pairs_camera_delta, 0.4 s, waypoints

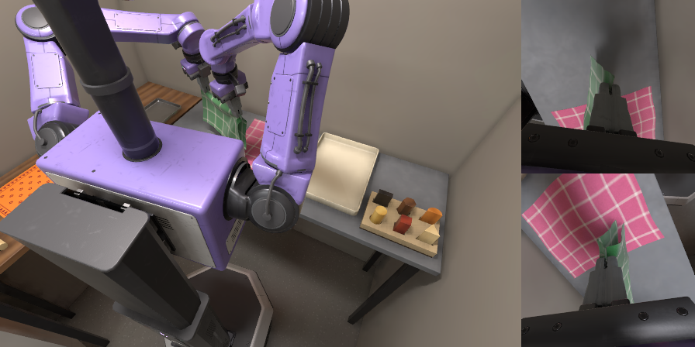R -75 -195 807, 14 57 81, -76 59 -28, 2. L -197 -305 906, 3 47 88, 77 -57 27, 2. Base. Camera 693, -2 -65 -76

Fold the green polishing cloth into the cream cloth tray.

R: position x=+2 y=+0 z=+0 rotation rx=+0.0 ry=-0.1 rz=-0.1 grip=+4 | L: position x=+2 y=+0 z=+0 rotation rx=+0.1 ry=-0.2 rz=+0.1 grip=+3 | base forward=+0 left=+0 turn_left=-8.1
